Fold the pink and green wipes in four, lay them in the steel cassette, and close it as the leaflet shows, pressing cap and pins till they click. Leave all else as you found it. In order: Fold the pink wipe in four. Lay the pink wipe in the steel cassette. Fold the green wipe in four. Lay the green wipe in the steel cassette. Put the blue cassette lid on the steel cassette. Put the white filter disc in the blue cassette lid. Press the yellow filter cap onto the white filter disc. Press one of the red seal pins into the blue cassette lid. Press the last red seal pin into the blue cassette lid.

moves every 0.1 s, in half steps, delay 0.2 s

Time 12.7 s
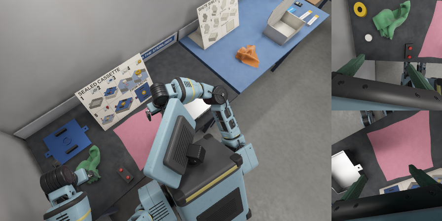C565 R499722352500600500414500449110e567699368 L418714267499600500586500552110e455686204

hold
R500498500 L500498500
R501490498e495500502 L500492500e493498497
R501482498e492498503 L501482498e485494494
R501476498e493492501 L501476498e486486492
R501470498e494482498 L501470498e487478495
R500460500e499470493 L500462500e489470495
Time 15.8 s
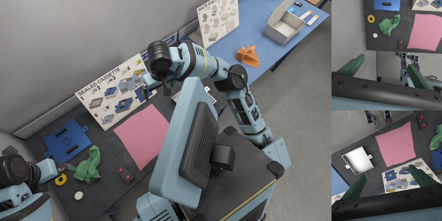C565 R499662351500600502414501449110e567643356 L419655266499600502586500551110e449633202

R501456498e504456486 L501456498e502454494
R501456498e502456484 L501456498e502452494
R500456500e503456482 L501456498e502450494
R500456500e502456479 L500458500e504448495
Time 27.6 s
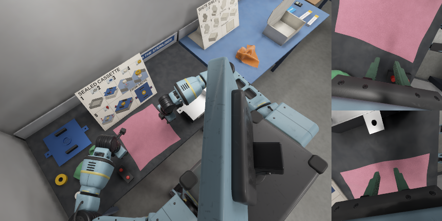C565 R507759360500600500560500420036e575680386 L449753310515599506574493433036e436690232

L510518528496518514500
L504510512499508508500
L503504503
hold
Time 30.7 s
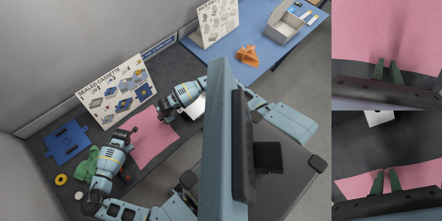C565 R505772363500600500560500420017e573687383 L451773320501600499562499422017e441699246

hold
R500502500500500500495 L501502498500500500495
hold
hold
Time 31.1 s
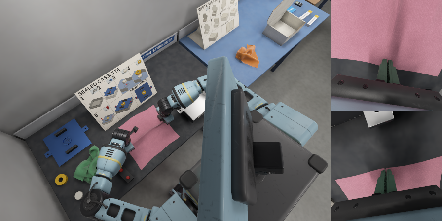C565 R505772363500600500560501420003e573687383 L451773319501600499562499422003e441699246

L501486498498500499536
L501470498
L499464502
L500470500
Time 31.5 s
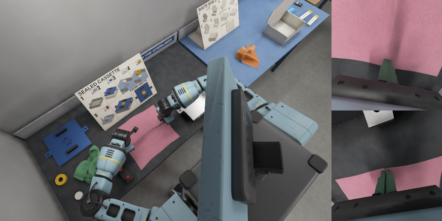C565 R505772363500600500560500420002e573687383 L452772319501600499562499422000e441699246

L499482502
hold
hold
hold
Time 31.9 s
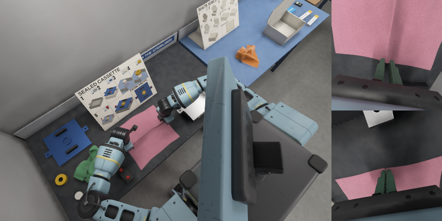C565 R505772363500600500560501420002e573687383 L451766319501600499562499422026e439696246

hold
hold
L503518497502500501500e501500498
L504534495
L504538495
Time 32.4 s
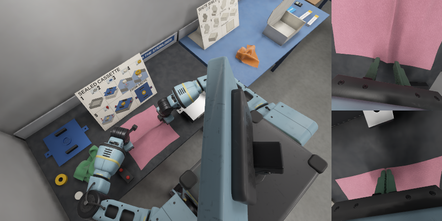C565 R505772363500600500560501420002e573687383 L451766319501600499562499422036e439696245

L503532499
L502520501
hold
hold
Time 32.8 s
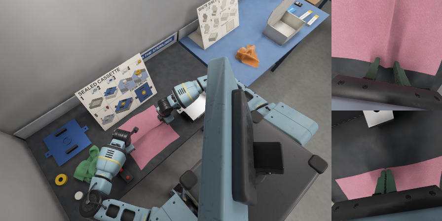C565 R505772363500600500560501420002e573687383 L452773319500600500562499422036e440699246

L501504498500500500490
L501504498500500500490
L501504498500500500490
L500504500500500500490
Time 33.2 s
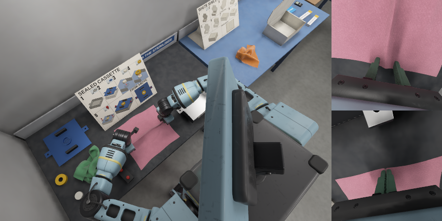C565 R505772363500600501560501420002e573687383 L452773319500600500562500422031e441699245

L500504500500500500490
L500504500500500500491
L500504500500500500494
hold
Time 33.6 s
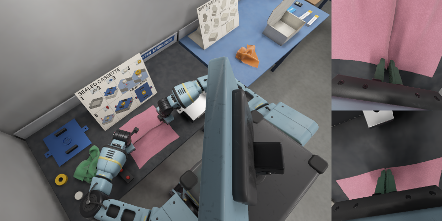C565 R505772363500600501560501420002e573687383 L452773319500600500562500422012e440699245

L501504498498500499495
hold
hold
hold
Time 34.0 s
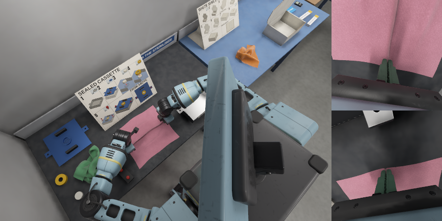C565 R505772363500600500560501420002e573687383 L452773319500600500562500422002e441699245

R505474498 L504476495
R510444496 L509446493
R522418498500498500500 L523416497
R538408498498496499500 L539406495500498500500
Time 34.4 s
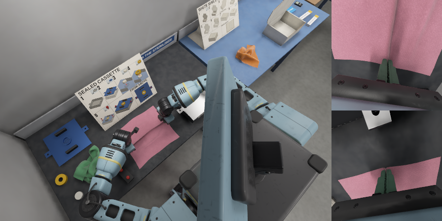C565 R506769362500600500560501420002e573686384 L453770318500600500562500422002e440698245

R545400501498494499500e546436530 L549400496
R549396501499494497500 L551396497498496499500
R554398494499494497500 L555398492498496499500e491460518
R561404484499494497500 L561406484
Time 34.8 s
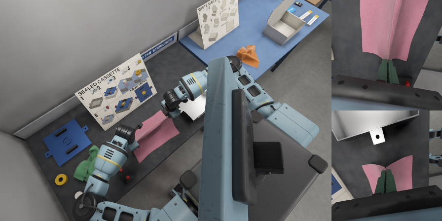C565 R514748362499600500562501422002e581675390 L461749317500600500563501422002e437692244

R568428461 L569428459498498499500
R576454436 L575454434
R579476420e524484505 L575478418
R571496423e510492502 L567498422
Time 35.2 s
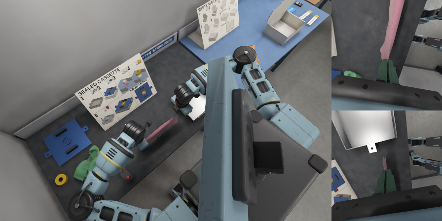C565 R529730354500600500565501424002e594663394 L477730309500600500565500424002e435684245

R532528465e500514500 L530530465
R488558514e494532500 L488558514
R463570543e490538498 L465570542
R458570550e488536497 L458570550
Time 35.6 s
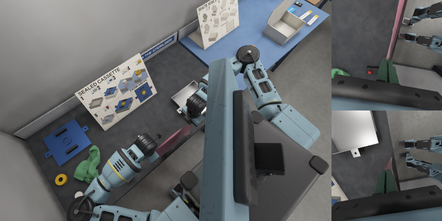C565 R537732345500600501565501424002e595663394 L485733300500600500565500424002e436686242

R458568550e487534495 L458568550502500501500
R459570548e483534493 L459568548
R456568549 L458568550
R458568550 L458568550
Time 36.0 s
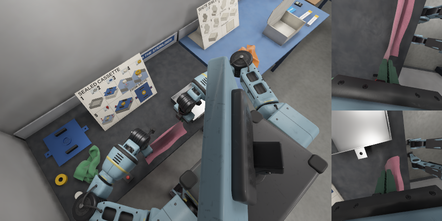C565 R529747355501600500565499424002e592670394 L476748310500600499565499424002e437691244

R458566550 L458568550
R459564548 L459564546
R463554541501498503500 L464554539
R470542535 L468542535
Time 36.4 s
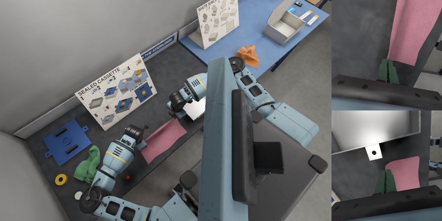C565 R520761366501600499565499424002e588678392 L468761321501600499565499424002e440696249

R474534532 L474534532
R476528527 L478530528
R485518515 L485518515
L493506506
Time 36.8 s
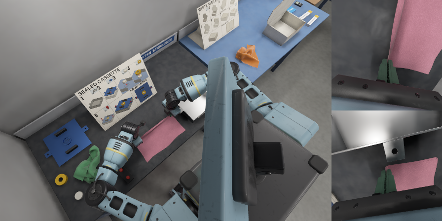C565 R514769373500600499565499424002e583684389 L461770328501600500565499424002e443700254

hold
hold
R502500501500500500534 L500502500500500500540
L500502500500500500540
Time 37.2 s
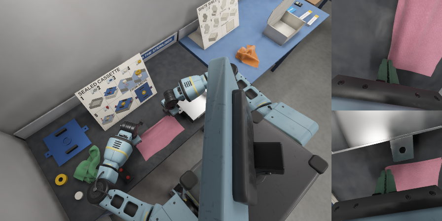C565 R512771374500600500565500424002e582685388 L460771329500600500565500424002e444700256

L500500500500500500540
R498500499 L501500498500500500527
hold
L500500500
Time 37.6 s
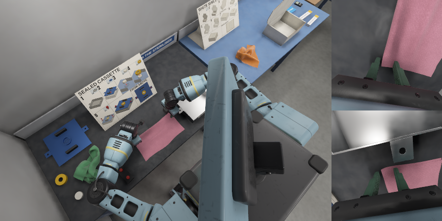C565 R513771374500600500565500424036e582685388 L460772329500600500565500424041e444701256

R498500504 L498498504
R488496514e488492497 L489494517
R477488525500498500500 L479488526500498500500
R478464521500486500500 L482466523503488499500
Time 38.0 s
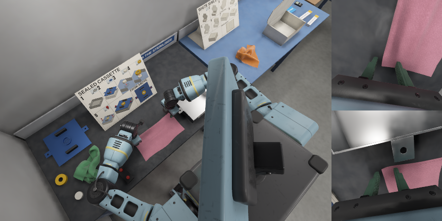C565 R512771375500600500565500424036e582685388 L460771330500600500565500424046e444700256

R489446511500472500500 L493448512506476500500e486476496
R493452495500458500500 L504452500506474500500
R498472484498448499500 L515472491504476500500
R496486479498444499500 L523488486507470499500
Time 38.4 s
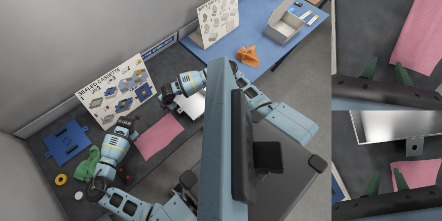C565 R508762378500600500575500434036e580681388 L457763334500600503573502432046e443697258

R495492481500446500500 L534492480509462499500
R496496483499458502500e492492499 L552496468512448498500
R498498488499474502500 L568496457515436500500
R500500494498484499500 L574496451516430498500
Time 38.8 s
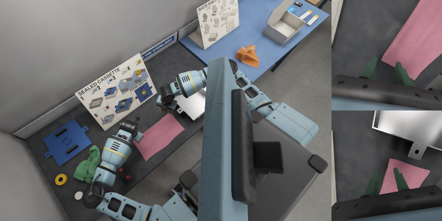C565 R507760374501600499595499469036e579679388 L463760330499600508588505452046e442698253

R499500491498482499500 L574496453516430498500
R496498488500470500500 L564496460514436497500
R495498481500456500500 L555496466512444498500
R491498475498442499500 L549498477512448498500
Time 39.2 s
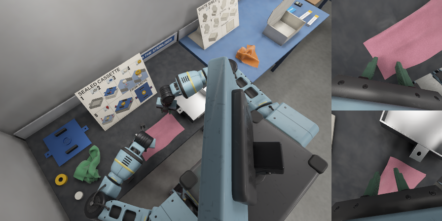C565 R507759372501600498599499484036e578678388 L478759320493598518600507501046e443704244

R487498469497432501500 L546500489512452498500e523532512
R476500460497436501500 L557500508509458499500e532536537
R463502452500444500500 L567502526507464499500e545542558
R442504441500452500500 L571504542507466499500e557542571
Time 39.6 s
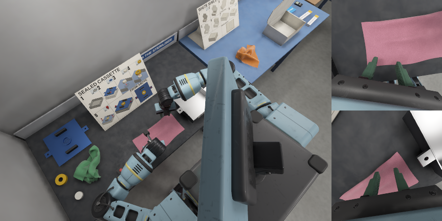C565 R505759366501600498596499528036e575678387 L489759316487597522592504538046e447712243

R431506437500458500500 L566506549506468500500e562536571
R436504445499468502500 L552502543506474500500e554526559
R455502462499478502500 L536502532504482500500
R478504480 L519502517503490499500
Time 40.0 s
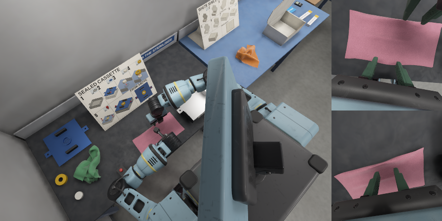C565 R492760354503600498581499559036e562680378 L503760325481596523580501560046e459720257

R492500494500496500500
R498500499
hold
R500502500 L501504498500502500490
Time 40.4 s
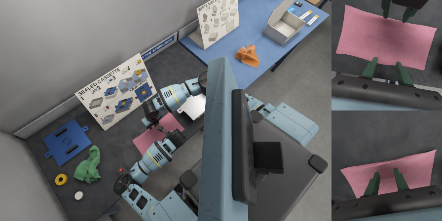C565 R488760350503600498576500565036e556681373 L507760328480595523576500565046e464723263

R497516501 L502516496
R497532501 L500532494
R496542500499502502500 L499544491
R496544500e495520487 L501546492
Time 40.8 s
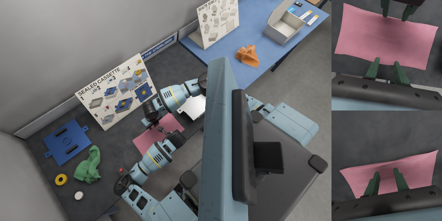C565 R487762350503600497576500565036e556682373 L507762327480595523576500564036e464723262

R497540501 L500540494
R497530501 L499530497
R500518500 L500518500
R502510501
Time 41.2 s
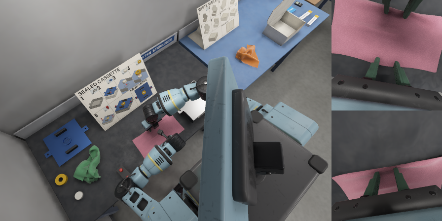C565 R486771350502600497577501564036e555687369 L507772326480595523576500565036e465726258

hold
L499500502502500501500
hold
hold
R502504501501500498500 L499502502
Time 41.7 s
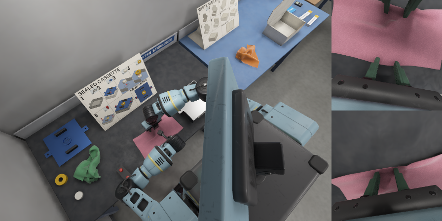C565 R487772350502600497577500564036e555688369 L507773326480595524576500565036e466726257

L499502502497498501500
hold
L499502502500500500500
L500502500502500501497
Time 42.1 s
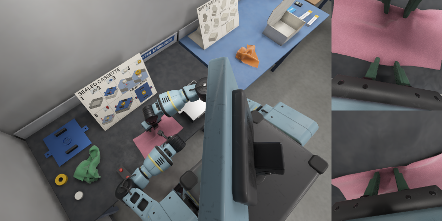C565 R487772350503600498577499564036e554688369 L507773326479595523576501565036e466726258

L500502500500500500509
hold
hold
hold
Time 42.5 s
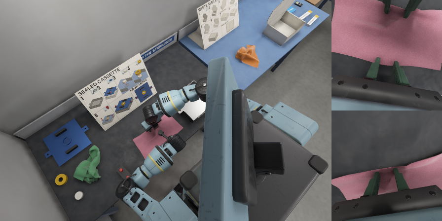C565 R487772350502600498577499564036e554688369 L507773326479595523576501565035e466726258

hold
L499498502
L499494502
L494494508
L491498511
L492506510
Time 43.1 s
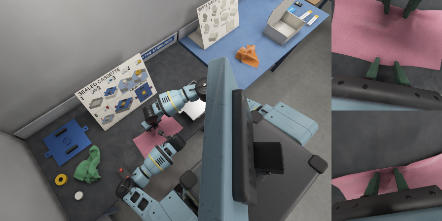C565 R487772350502600498577499564036e554688369 L507772326479595522576501565035e466726258

L497510503
hold
hold
L500506500500502500500
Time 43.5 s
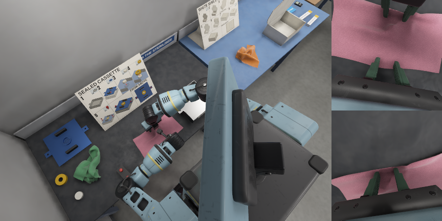C565 R487772350502600498577499564036e554688369 L506772327479595523576501565035e466726259

L500506500501502498500
Le494496500
L500506500500500500500
hold
hold
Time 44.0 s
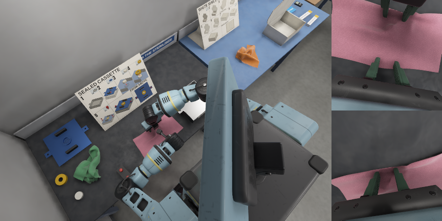C565 R487772350502600498577499564036e554688369 L506772328480595524576500565035e465725258

R502502501500500500490 L500504500500500500490
R502502501500500500490 L499504497500500500490
R500502500500500500490 L499504497500500500490
R498502499500500500490 L499504497499500502490
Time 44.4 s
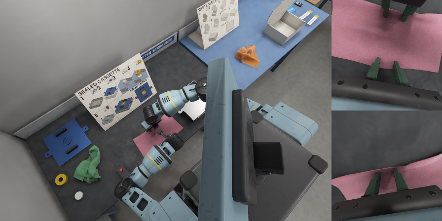C565 R487772350502600498576499564027e554688369 L506772328480595524576499565026e465725258

R500502500500500500490 L500504500497500501490
R500502500498500499492 L500504500498500499492
R500502500498500499492 L500504500500500500493
hold
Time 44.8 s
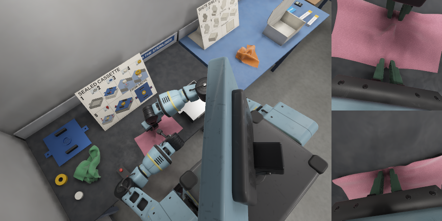C565 R487772350503600498577499564008e554688369 L506772328480595524576500565007e465725258

L499504497500500500495
hold
hold
hold
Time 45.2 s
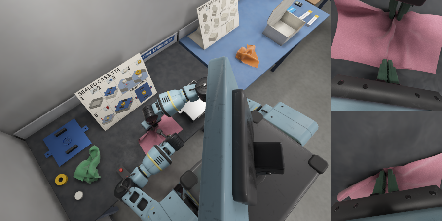C565 R487772350503600498577499564008e554688369 L506772328480595524576500565002e465725258

hold
hold
hold
hold
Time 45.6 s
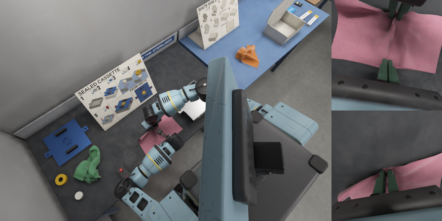C565 R487772350503600498576499564008e554688369 L506772328480595524576500565002e465725258

R500502500
R500500500
hold
R500500500500500500495
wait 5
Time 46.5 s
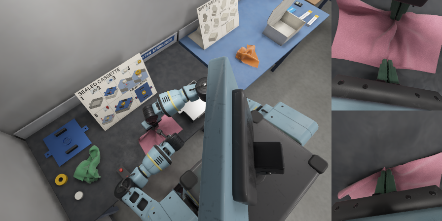C565 R487772350503600498576499564002e554688369 L506772328480595524576500565002e465725258

hold
hold
hold
R500480500 L501482498
R498456499 L501458498
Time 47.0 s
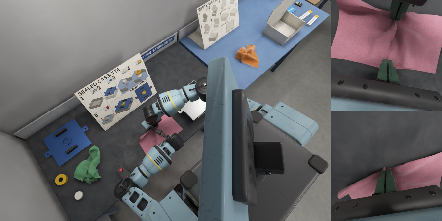C565 R487772350503600498576499564002e554688369 L506772328480595524576500565002e465725258

R497432503 L500434500
R497422503e502450516 L497422501
R492412503 L494414504498500499500e484468533
R487408505499500497500 L489412506496498498500e469442543
